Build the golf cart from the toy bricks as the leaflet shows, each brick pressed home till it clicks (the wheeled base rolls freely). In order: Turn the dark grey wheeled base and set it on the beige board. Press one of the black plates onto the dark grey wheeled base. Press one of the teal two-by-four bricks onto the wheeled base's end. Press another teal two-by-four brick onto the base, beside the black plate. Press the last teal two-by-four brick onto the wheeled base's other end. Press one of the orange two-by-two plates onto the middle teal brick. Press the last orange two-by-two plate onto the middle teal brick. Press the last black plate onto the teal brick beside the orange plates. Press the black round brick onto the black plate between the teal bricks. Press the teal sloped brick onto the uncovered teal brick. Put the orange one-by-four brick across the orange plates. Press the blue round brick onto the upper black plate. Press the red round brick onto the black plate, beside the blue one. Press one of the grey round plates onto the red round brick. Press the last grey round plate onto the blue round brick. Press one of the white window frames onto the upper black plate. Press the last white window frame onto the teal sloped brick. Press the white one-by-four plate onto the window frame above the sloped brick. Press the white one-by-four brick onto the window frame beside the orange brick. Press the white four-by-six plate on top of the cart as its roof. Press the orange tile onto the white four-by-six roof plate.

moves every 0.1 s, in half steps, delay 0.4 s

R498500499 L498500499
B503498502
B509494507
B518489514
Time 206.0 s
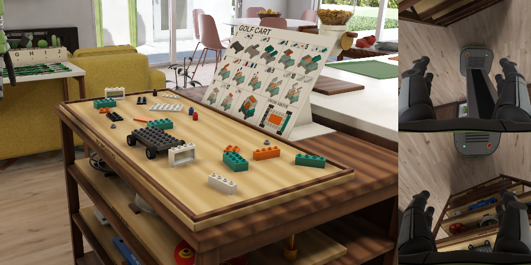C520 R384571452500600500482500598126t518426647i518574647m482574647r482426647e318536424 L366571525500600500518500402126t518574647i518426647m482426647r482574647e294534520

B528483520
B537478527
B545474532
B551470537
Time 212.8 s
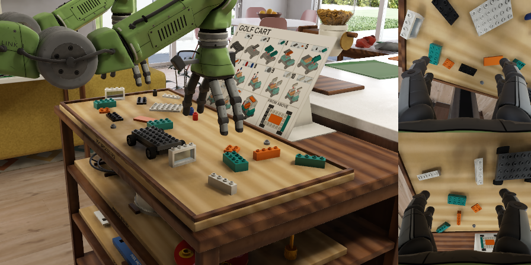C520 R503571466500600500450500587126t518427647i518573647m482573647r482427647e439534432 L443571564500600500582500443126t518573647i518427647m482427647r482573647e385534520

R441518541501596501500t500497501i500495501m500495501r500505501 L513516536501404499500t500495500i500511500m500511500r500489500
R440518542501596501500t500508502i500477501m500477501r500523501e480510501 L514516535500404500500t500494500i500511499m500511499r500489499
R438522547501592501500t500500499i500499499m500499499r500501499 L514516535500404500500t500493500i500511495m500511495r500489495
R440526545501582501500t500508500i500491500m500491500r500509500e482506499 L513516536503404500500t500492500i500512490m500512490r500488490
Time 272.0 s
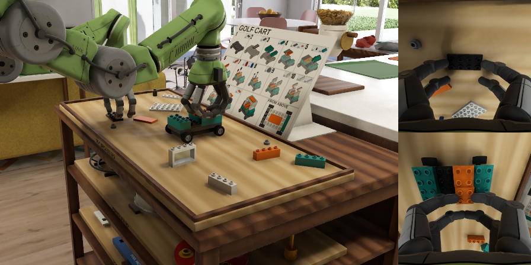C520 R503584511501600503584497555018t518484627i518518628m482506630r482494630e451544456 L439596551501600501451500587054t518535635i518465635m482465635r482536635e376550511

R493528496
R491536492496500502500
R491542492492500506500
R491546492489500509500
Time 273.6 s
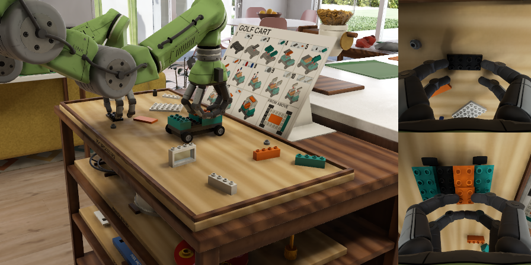C520 R503584511500600504583498555018t518484626i518518628m482506630r482494630e452544456 L439596551501600501451500587054t518535635i518465635m482465635r482536635e376550511

hold
hold
hold
R494538495
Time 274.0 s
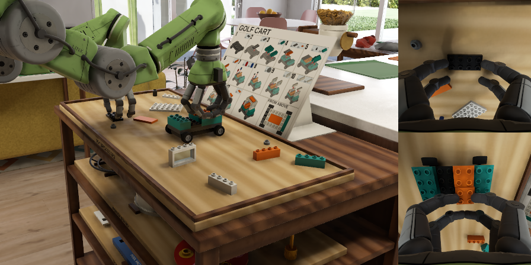C520 R503584511501600504583497555018t518484626i518518628m482506630r482494630e451545456 L439596551501600501451500587054t518535635i518465635m482465635r482536635e376550511

R494530495
R496522496
R497516497
R499510499
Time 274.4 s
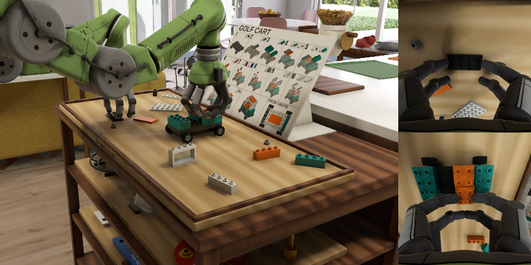C520 R503584511501600504583497555018t518484626i518518628m482506630r482494630e451545456 L439596551501600501451500587054t518535635i518465635m482465635r482536635e376550511

R497504497
R497496497
R497490497
R497490497
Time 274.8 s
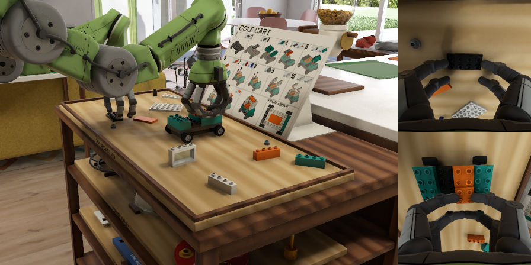C520 R503584511500600502583499555017t518484628i518517629m482506630r482494630e452544457 L439596551500600500451500587054t518535635i518465635m482465635r482536635e376550511

hold
hold
hold
hold
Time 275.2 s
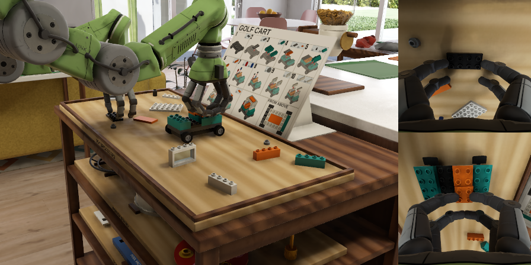C520 R503582511500600500583500555016t518483631i518515631m482506630r482494630e452542457 L440596551500600500451500587054t518535635i518465635m482465635r482536635e375550511

hold
hold
hold
hold
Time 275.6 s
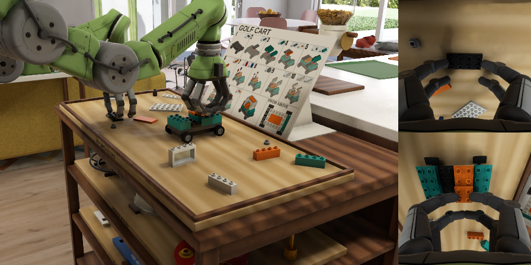C520 R503582511500600500583500555016t519483632i518515631m482506630r482494630e452542457 L440596551500600500451500587054t518535635i518465635m482465635r482536635e375550511

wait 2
R500500497
R501502496500498500500
R501504496t500509494i500487494
R500506497
R497504500
R496504502
R494506500
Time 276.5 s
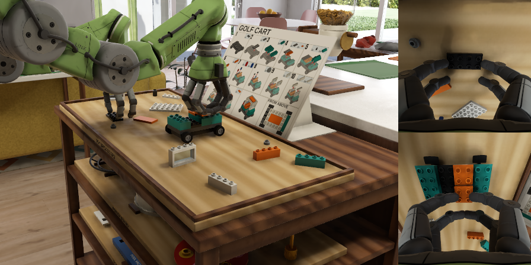C520 R503582511500600500583500556016t519483632i518515631m482506630r482494630e452542457 L440596551500600500451500587054t518535635i518465635m482465635r482536635e375550511

R496508499
R497514497
R496522496
R496526496
